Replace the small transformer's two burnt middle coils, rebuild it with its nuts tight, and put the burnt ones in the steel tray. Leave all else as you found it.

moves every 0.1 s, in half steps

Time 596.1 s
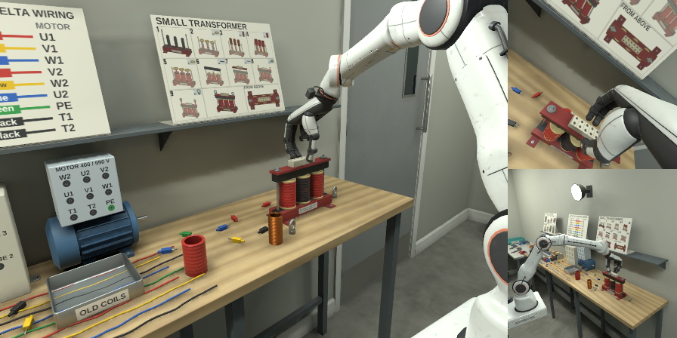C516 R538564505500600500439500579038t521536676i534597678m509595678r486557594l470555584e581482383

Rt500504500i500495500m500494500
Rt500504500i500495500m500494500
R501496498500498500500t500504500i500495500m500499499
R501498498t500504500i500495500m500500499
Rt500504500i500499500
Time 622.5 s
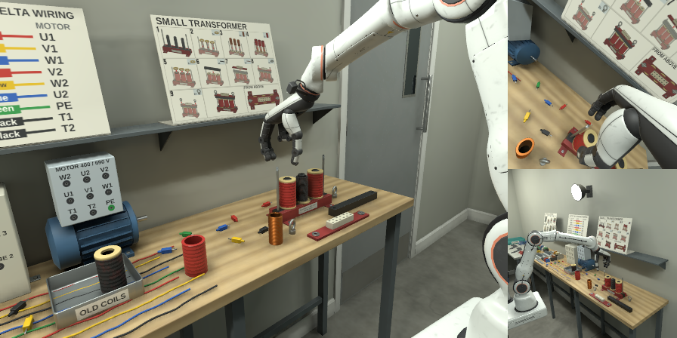C516 R522559486500600499432500574074t521518676i533614678m509615678r486557594l469555585e579475369

R571504581503510499500
R568512577502510501500
R554536562502508501500
R539556544503506499500
R520558522503504499500
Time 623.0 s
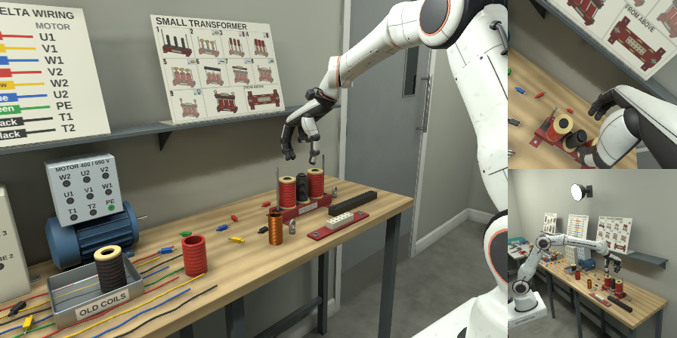C516 R538566505499600499438500578074t521518676i533614678m509615678r486557594l469555585e581482383

R507542505
R499522496
hold
hold
hold
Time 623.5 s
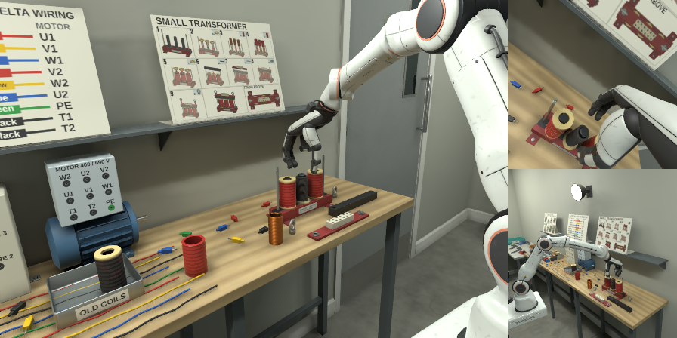C516 R538572506500600500439500579074t521518676i533614678m509615678r486557594l469555585e581483384

hold
hold
R499498497
hold
R499500497
hold
